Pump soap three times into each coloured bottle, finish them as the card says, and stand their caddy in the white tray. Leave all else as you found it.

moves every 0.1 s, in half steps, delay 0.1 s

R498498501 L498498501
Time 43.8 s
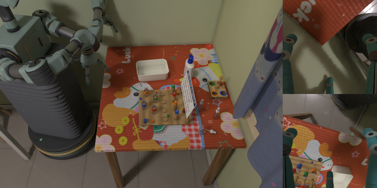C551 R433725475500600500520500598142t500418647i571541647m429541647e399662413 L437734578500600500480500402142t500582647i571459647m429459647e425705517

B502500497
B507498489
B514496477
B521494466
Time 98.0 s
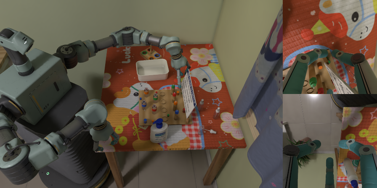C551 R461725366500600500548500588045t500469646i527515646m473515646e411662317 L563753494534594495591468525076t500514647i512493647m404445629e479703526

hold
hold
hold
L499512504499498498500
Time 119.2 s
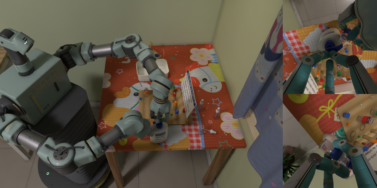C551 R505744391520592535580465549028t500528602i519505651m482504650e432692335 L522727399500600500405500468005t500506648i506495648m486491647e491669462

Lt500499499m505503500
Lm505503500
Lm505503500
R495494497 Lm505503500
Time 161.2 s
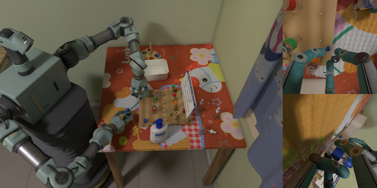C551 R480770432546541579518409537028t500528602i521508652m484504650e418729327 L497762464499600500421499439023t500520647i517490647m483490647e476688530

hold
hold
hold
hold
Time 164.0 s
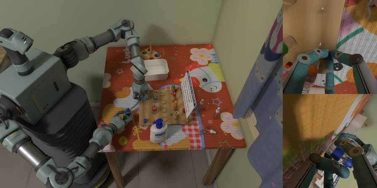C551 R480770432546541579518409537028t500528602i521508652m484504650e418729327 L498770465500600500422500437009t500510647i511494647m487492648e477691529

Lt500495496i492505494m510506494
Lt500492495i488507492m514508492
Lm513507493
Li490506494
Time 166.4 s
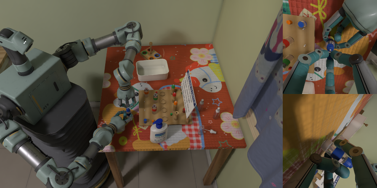C551 R480770432546541579518409537028t500528602i520508652m484504650e418729327 L481748435500600500422500437007t500510646i510495646m488494647e489679503

hold
hold
hold
L497502497
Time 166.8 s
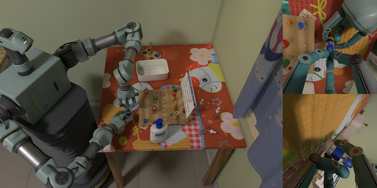C551 R480770432546541579518409537028t500528602i520508652m484504650e418729327 L481748434500600500422500437007t500510646i510495646m488494647e489679503

L496508495
L494510494
L495510497
L496510499
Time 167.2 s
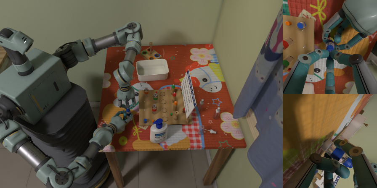C551 R480770432546541579518409537029t500528602i520508652m484504650e418729327 L481749434500600500422500437007t500510646i510495646m488494647e490679503

L498510499
L498510499
L499508498
L498506501
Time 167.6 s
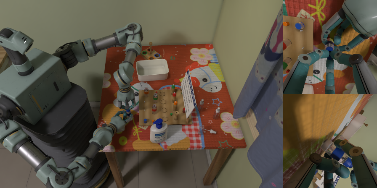C551 R480770432546541579518409537028t500528602i520508652m484504650e418729327 L481751434500600500422500437007t500510646i510495646m488494647e490681502

L498504501m512506494
hold
hold
hold
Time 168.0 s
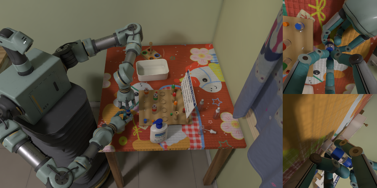C551 R480770432546541579518409537029t500528602i520508652m484504650e418729327 L481752434501600500422500437006t500510646i509496646m488493647e490681502

hold
L498500501t500496498i495502497m506503497
L498498501t500499500i499500500m501500500
Lt500502500i501499500m499499500
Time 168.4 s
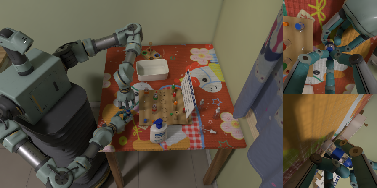C551 R480770432546541579518409537028t500528602i520508652m484504650e418729327 L481752434500600500422500437007t500510646i510495646m488493647e490681502

L498498499t500503500i502499500m498499500
Lt500504500i503498500m497498500
Lt500506500i505497500m495497500
L498494501m497498499
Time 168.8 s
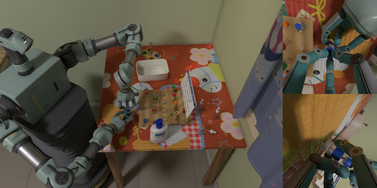C551 R480770432546541579518409537029t500528602i520508652m484504650e418729327 L481752434500600500422500437013t500514647i512494646m485492647e490681502

L499492502m499499499
L499490502t500502500
L499488502i501499500m501500500
L499480502
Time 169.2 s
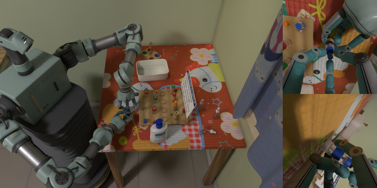C551 R480770432546541579518409537028t500528602i520508652m484504650e418729327 L481751434500600500422500437020t500518647i516492646m483490646e490681503

L498472501
L496476501
hold
hold
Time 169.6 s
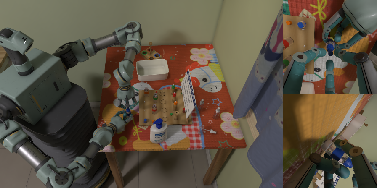C551 R480770432546541579518409537029t500528602i520508652m484504650e418729327 L481748434500600500422500437021t500519647i516491646m484490646e489679503

hold
hold
Lt500495500i496502500m504502500
L499496496
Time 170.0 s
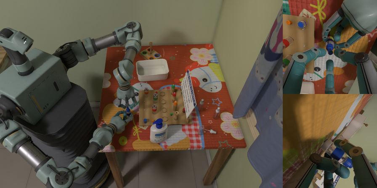C551 R480770432546541579518409537029t500528602i520508652m484504650e418729327 L481747435500600500422500437021t500519647i516491646m484490646e489679503

Lt500495500m504503500
Lt500495500i496502500m504503500
L498498499t500495500i496502500m504503500
Lt500495500i496502500m504502500
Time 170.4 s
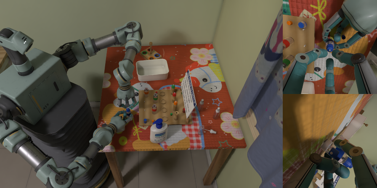C551 R480770432546541579518409537028t500528602i520508652m484504650e418729327 L481747434500600500422500437010t500512647i512493646m489494647e489678503

L498504501t500495500i496502500m505502500
L498508501t500495500i496502500m505502500
L498510501t500496500i496502500m505503500
L498510499i495503500
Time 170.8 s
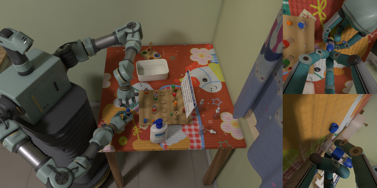C551 R480770432546541579518409537029t500528602i520508652m484504650e418729327 L481748434500600500422500437001t500507647i508495647m493495647e490679503

L496510499t500496498i496503498m505504497
L496510499t500494497i494504496m507504496
L498512499i494503496
L498512501m506504496
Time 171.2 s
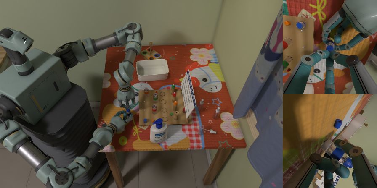C551 R480770432546541579518409537028t500528602i520508652m484504650e418729327 L481750434500600500422500437000t500507647i507496647m494496648e490680503

L498512501
L498510501
Lt500492496i491505495m509505495
hold
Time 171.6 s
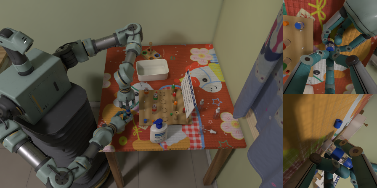C551 R480770432546541579518409537029t500528602i520508652m483504650e418729327 L481752434500600500422500437000t500505646i506496646m495497646e490681503

Lt500494497
Lm507505496
hold
hold
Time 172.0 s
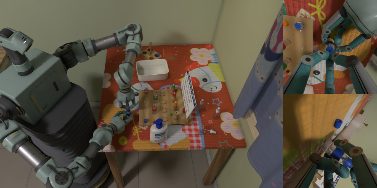C551 R480770432546541579518409537028t500528602i520508652m483504650e418729327 L481752434501600500422500437000t500504646i505496646m495498646e490681503

hold
L498506499
L498510499
L498512499
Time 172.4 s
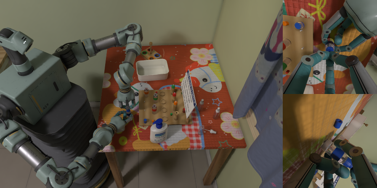C551 R480770432546541579518409537028t500528602i520508652m483504650e418729327 L481752434501600500422500437000t500504646i505496646m495497646e490681503

L498514501
Li494504497m507504497
hold
hold
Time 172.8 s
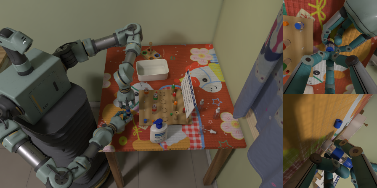C551 R480770432546541579518409537028t500528602i520507652m483504650e418729327 L481752434501600500422500437000t500504646i504497646m495498646e490682503

hold
hold
hold
L498518501
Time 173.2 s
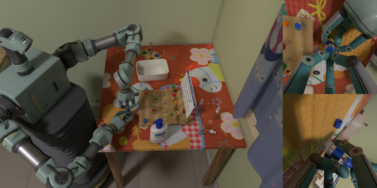C551 R480770432546541579518409537028t500528602i520507652m483504650e418729327 L481752434501600500422500437000t500504646i504497646m495498646e490682503

L498520501
L498524501
L498526501
hold
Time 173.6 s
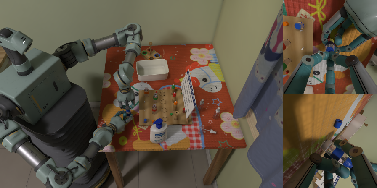C551 R480770432546541579518409537028t500528602i520507652m483504650e418729327 L481752434501600499422500437000t500504646i504497646m494499646e490682503

hold
hold
hold
hold
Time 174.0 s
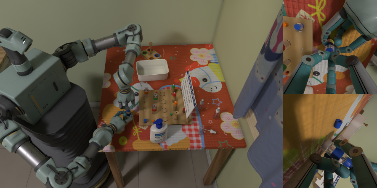C551 R480770432546541579518409537028t500528602i520507652m483504650e418729327 L481753434501600499422500437000t500503646i504498645m492501646e490682502

hold
hold
L499518504m509502496
L499500504t500497499i497502499m505500499
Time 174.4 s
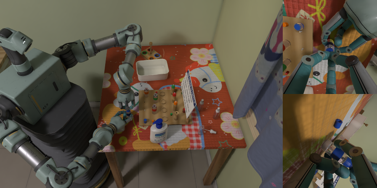C551 R480770432546541579518409537029t500528602i520507652m483504650e418729327 L481753434501600499422500437000t500504646i504497646m492501646e490682502

L499480504t500501500i501500500m500500501
L499452502t500502500i502499500m499499500
R497496497 L496432501502498501500t500503500i503499500m497498500
R494482487500498500500 L494426500507494502500t500511500i509495500m493493499
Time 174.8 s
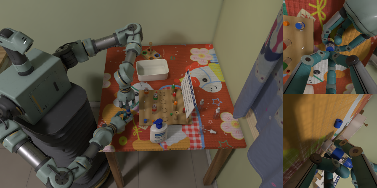C551 R480770432546541579518409537028t500528602i520507652m483504650e418729327 L481751434500600500422500437000t500506647i506496646m491500648e490681503

R491466471500494500500 L491440498514486504500t500515500i512494500m490491499e498452473
R486456433500486500500 L493464496529472506500i511494500m492491499e507458441
R481456395501480502500 L493486496542458508500m495494500
R477466363501478502500e504308457 L493500496551446510500t500503500
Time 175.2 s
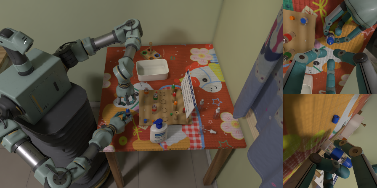C551 R479767428543541580517409538028t500528602i520506651m483503650e419721323 L480740435498600507427503432021t500519647i516491646m483493646e489673499

R477478354501478502500 L491508498553438511500
R479500381499480502500 L489514499553434509500
R483518422499482502500 L488518502552434507500
R490530461 L488524502550432506500
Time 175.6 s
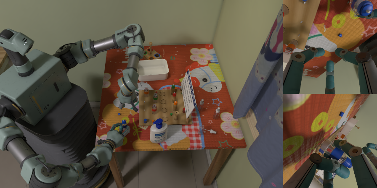C551 R475763405533541585513409539028t500528602i520506651m483503650e418694316 L479741435484593534453523415027t500522647i519489646m481490646e492671484

R495534485500494500500 L489528503547430504500
R497532497 L487532504545428503500
R496528501 L483534507542428502500
R496518501 L483536507541426498500
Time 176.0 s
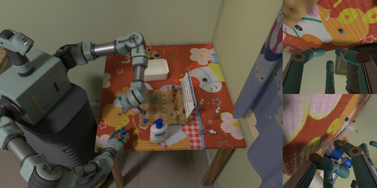C551 R474769400528541587512409540028t500528602i520506651m483503650e419696317 L476746436461578548492550414027t500522647i519489646m481490646e494679474

L484538509539426497500
R498504501 L486538508536424495500
L486536508534424494500
L488534508531422493500
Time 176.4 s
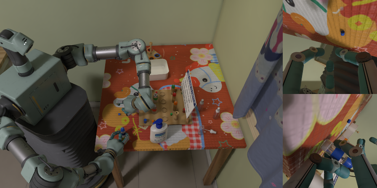C551 R474770400528541587511409540028t500528602i520507651m483504650e419696317 L473753437441568543528568432027t500522647i519489646m481490646e495689477

L488530508529422491500
L488528510526420488500
L490524509525420486500
L490520509521422485500
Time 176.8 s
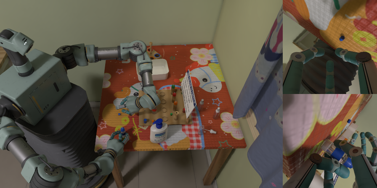C551 R474770400528541587511409540028t500528602i520507651m483505650e419696317 L471758438429566524557574464027t500522647i519489646m481490646e494698490

L492518507519430486500
L493522504513448488500
L492526502508468493500
hold
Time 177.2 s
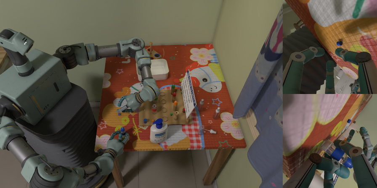C551 R474770401528541587511409540029t500528602i520507651m483505650e419696317 L470762438429570505569572493027t500522647i519489646m481490646e492701500

L496510499
hold
hold
L498498501
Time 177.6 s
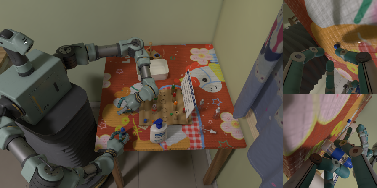C551 R474770400528541587511409540029t500528602i520507651m483505650e419696317 L470765438429571502571571499027t500522647i519489646m481490646e491703502

hold
Lt500483497i501499500m499499500
Lt500475488
Lt500470479
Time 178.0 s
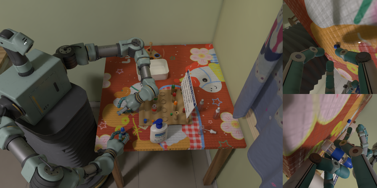C551 R474770401528541587511409540028t500528602i520507651m483505650e419696317 L470765438429571502571571499023t500514646i519489646m481489646e491703502

Lt500473476
Lt500479478
Lt500484482
Lt500487485
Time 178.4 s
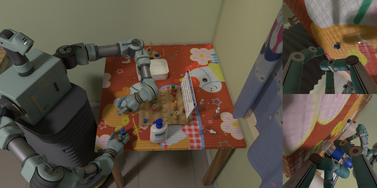C551 R474770401528541587511409540029t500528602i520507651m483505650e419696317 L470765438429571502571571499025t500484622i520488646m480489646e491703502

Lt500493487
Lt500497491
Lt500500495
Lt500501496
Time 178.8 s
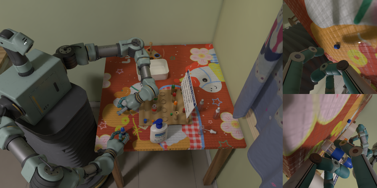C551 R474770401528541587511409540028t500528602i520507651m483505650e419696317 L470765438429571502571571499033t500472604i520488646m480489646e491703502

Lt500501496
hold
hold
L495512497t500501500
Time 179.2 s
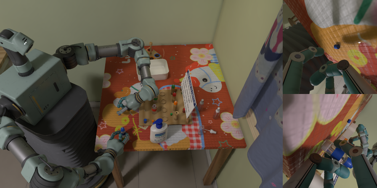C551 R474770401528541587511409540029t500528602i520507651m483505650e419696317 L470765438429571502571571499032t500473599i520488646m480489646e491703502

L493528496498500499500
L493540498t500501499
L496542499
L498538499t500500498
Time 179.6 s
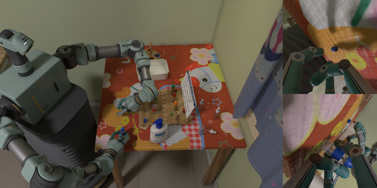C551 R474770401528541587511409540028t500528602i520507651m483505650e419696317 L469769438429571501571571498032t500474599i520488646m480489646e491706501

L498530499t500499499
L499518498t500499500
Lt500499501
L498500501t500499502
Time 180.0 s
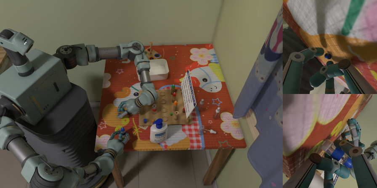C551 R474770401528541587511409540029t500528602i520507651m483505650e419696317 L469775438429571501571571498032t500473598i520488646m480489646e491709500

L498498501t500499502
Lt500499503
Lt500500503
hold
